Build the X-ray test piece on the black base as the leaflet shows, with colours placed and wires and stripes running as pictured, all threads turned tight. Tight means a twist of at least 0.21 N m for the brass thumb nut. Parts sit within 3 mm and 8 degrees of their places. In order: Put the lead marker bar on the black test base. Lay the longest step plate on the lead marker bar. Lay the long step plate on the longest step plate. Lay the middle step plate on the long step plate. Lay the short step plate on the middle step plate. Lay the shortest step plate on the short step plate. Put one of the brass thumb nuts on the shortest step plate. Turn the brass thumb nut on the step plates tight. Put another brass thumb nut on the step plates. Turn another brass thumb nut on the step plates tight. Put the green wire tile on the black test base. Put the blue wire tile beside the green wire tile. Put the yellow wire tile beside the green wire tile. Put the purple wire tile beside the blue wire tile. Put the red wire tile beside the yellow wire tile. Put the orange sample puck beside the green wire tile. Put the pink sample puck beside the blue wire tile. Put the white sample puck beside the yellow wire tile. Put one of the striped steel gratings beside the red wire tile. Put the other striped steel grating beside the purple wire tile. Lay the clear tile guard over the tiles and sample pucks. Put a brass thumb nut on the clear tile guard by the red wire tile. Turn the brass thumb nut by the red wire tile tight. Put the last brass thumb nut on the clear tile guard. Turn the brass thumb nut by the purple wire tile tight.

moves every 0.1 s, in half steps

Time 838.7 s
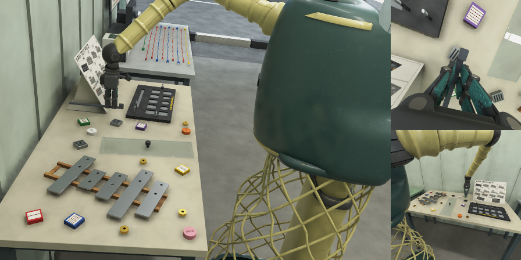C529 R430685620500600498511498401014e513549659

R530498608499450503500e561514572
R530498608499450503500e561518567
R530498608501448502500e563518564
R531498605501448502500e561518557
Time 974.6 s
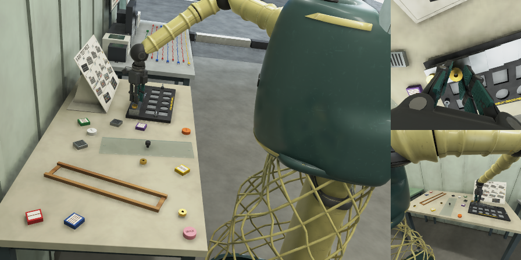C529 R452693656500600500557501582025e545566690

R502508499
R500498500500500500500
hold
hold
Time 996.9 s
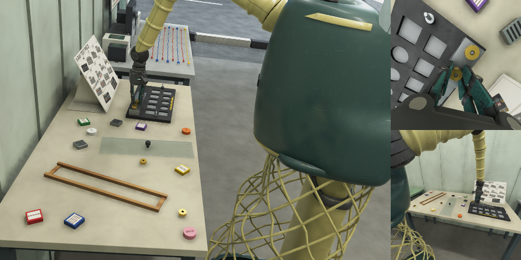C529 R453694656499600499403499478023e504529635

R499494498502570499500
R499494498500572500500
R499494498500572500500
R499494498500570500500
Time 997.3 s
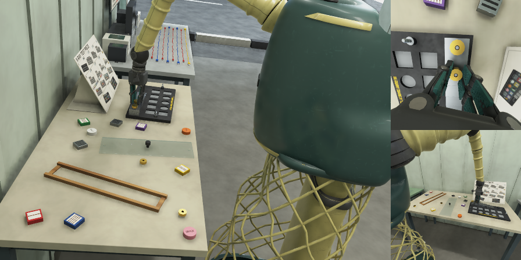C529 R453694656499600499405500531023e500530627

R499494498500570500500
R499494498499570498500
R497494499499570498500
R499494498500570500500
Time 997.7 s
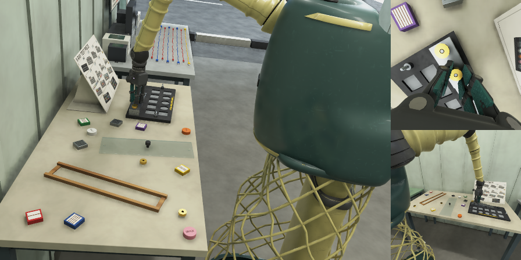C529 R453694656500600499434501575023e496531619

R499494498502570499500
R499494498502570499500
R499494498500572500500
R499494498500572500500
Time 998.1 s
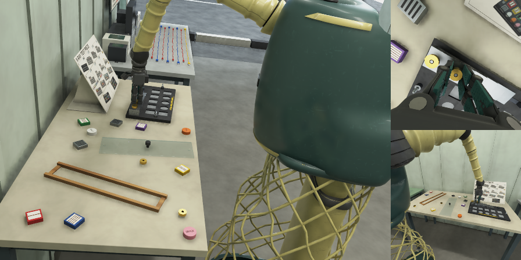C529 R453694656500600499475501597023e493533611

R500494500500570500500
R499494498500570500500
R499494498500570500500
R499494498502570499500
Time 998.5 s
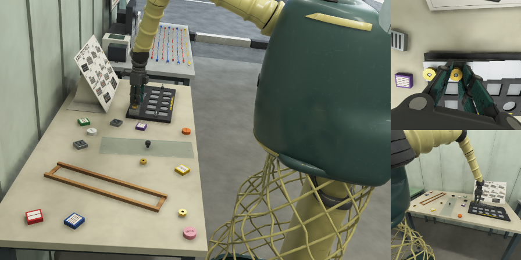C529 R453694656499600499534501594023e490536602

R499492498502566499500
R499492498500560500500
R499492498500540500500
hold
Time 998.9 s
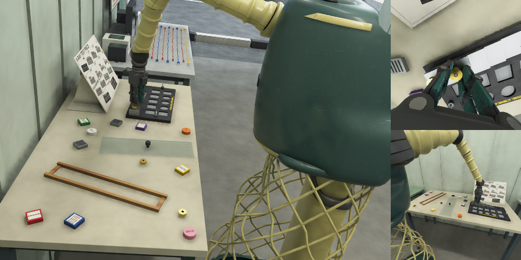C529 R453694656499600499566501575023e488539595

hold
R502498499500500500500
hold
hold
hold
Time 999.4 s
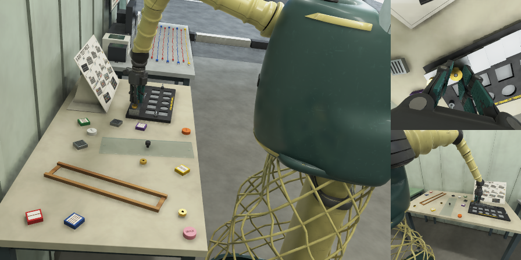C529 R453694656499600499566501575023e487539595

R501498497500498500511
R499496498500488500500
R499494498500474500500
R500496500500450500500
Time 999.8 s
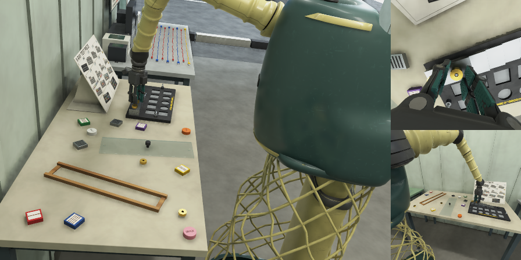C529 R452694656500600499555501583034e488538596

R501500502500422500500
R501500502500408500500
R500498500500404500500
R501498497500402500500
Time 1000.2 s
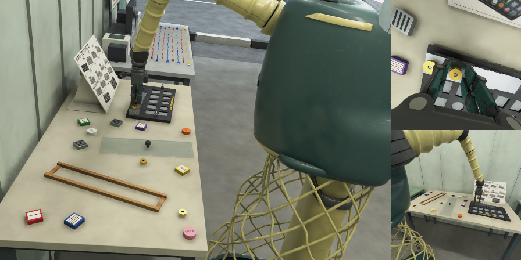C529 R452694656500600499499501600034e491534606

R502498499501402502500
R502498499501404502500
R500500500500404500500
R500500500500404500500
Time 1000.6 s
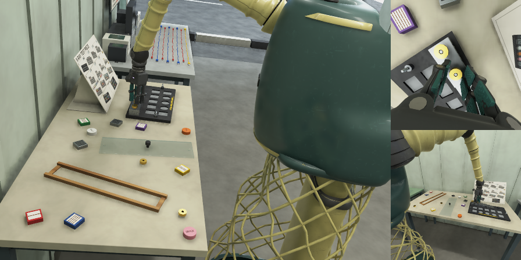C529 R453694656500600500425500567034e495531617

R500500500500404500500
R502498499500404500500
R501498497500404500500
R499498498500418500500
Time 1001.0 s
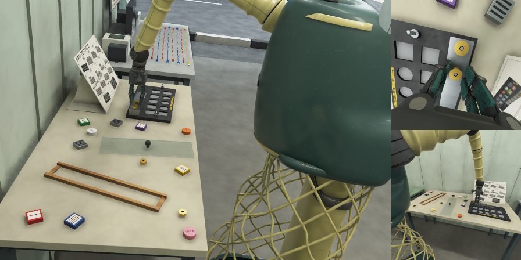C529 R452694656500600500400500501034e500529627

R500500500500444500500
R500500500498470501500
R502500499500488500500
hold
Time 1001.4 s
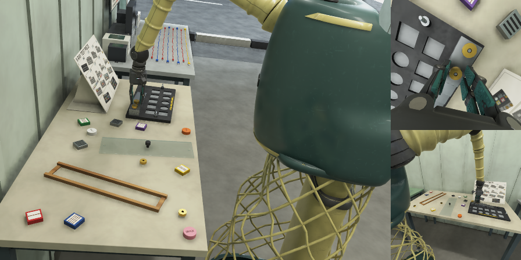C529 R452694656499600500402499480034e502529631

hold
hold
R502500499
R503504501500500500481
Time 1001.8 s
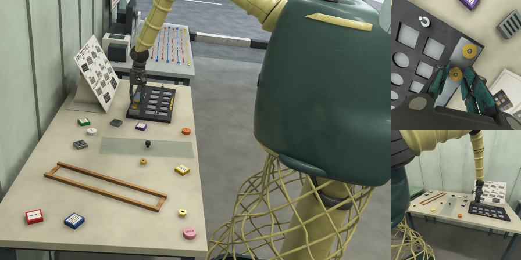C529 R453694656500600500402499481034e502529631

R502504499500508500500
R501502497500522500500
R502500499500532500500
R502498499500536500500
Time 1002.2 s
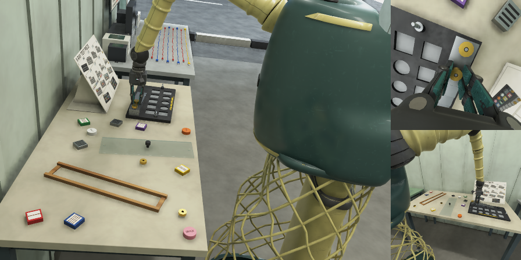C529 R453694656499600500400499498023e501530629

R502498499499536498500
R502498499499536498500
R502498499500540500500
R502498499500546500500
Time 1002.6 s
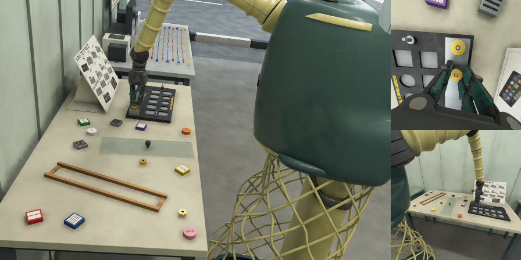C529 R453694656499600499404500527023e499530625

R502498499500548500500
R502498499500548500500
R502498499500548500500
R502498499500548500500
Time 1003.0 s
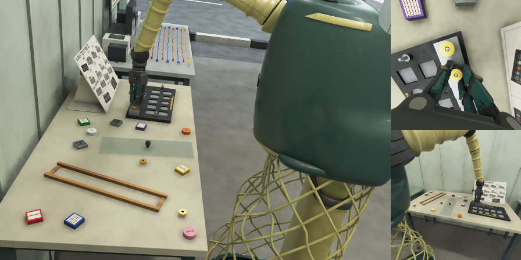C529 R453694656499600499417500556023e497531620

R502498499499550498500
R502498499499550498500
R502498499501548497500
R502498499501548497500
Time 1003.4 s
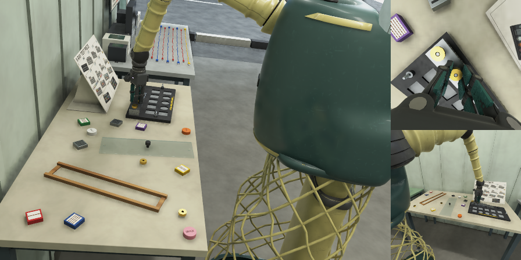C529 R453694656500600499446501584023e494532615

R502498499500548500500
R502498499500548500500
R502498499500550500500
R502498499502550499500
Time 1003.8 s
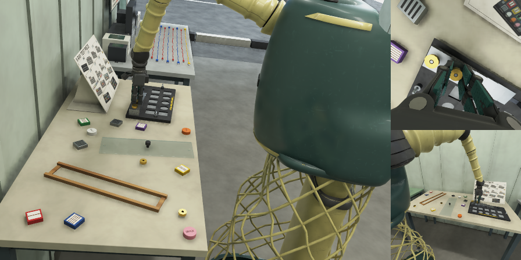C529 R453694656499600499480501598023e492533609

R502498499501542497500
R502498499499528498500
R502498499500520500500
R502498499500498500500
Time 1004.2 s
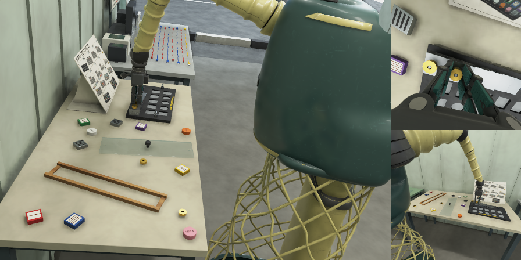C529 R453694656499600499498501600023e491535605

hold
hold
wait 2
R502498499500500500510
R502498499500500500509
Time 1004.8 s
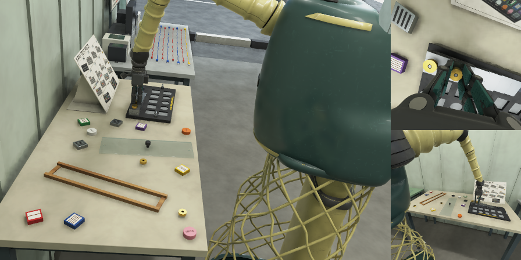C529 R453694656500600499495501600023e491535605

hold
R500500500
hold
hold
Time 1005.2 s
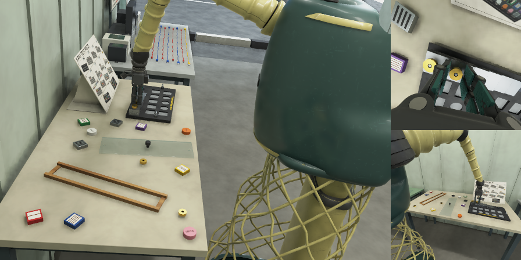C529 R453694656500600499495501600032e491535606

hold
R499486498
R498470497500498500500
R492452491500490500500
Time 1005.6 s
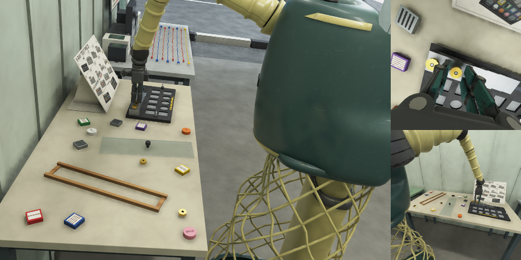C529 R452690656500600499493501600032e491533605

R483444485500480500504
R470448474500466500500
R459462465500454500504
R453478460500446500500
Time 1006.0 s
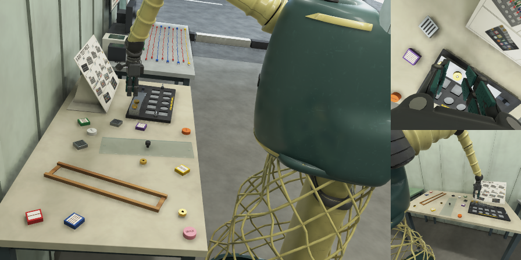C529 R447681651500600499470501596039e493525600

R449490457500442500503
R448498456500440500500
R448500456500440500500
R448500456501440502500
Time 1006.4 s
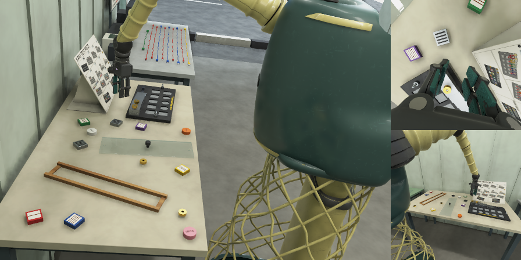C529 R434680640500600499428501569042e492526598

R449500457501440502506
R449500455500442500500
R449498455500442500500
R448500456500440500500
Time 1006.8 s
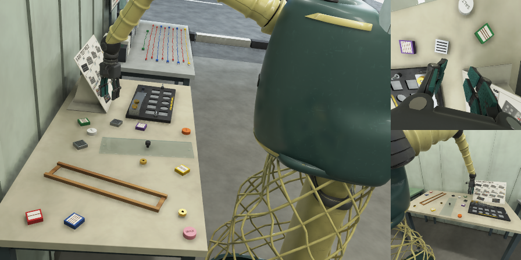C529 R423680630500600500405500531048e491529596

R448500456500440500505
R449500457498442501500
R448500456499442503503
R451500456501440502500
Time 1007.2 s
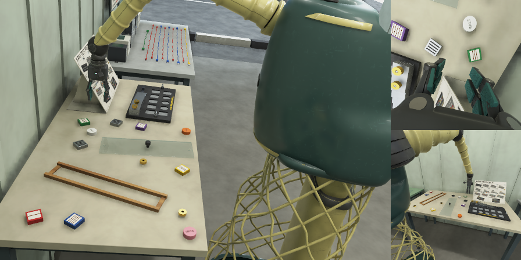C529 R412680621500600500401500486056e489534596

R451504456500442500500
R452516458500446500503
R456532465500450500500
R466542472498462501500
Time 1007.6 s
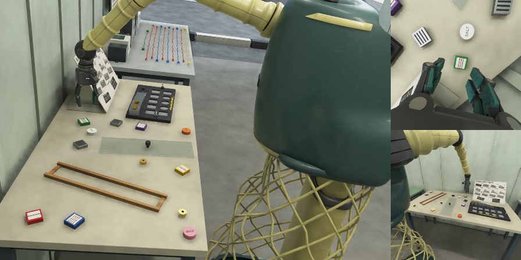C529 R402685613501600500414501449059e487542595

R478548481499476503500
R492540491501488502500
R499526496
R499510498
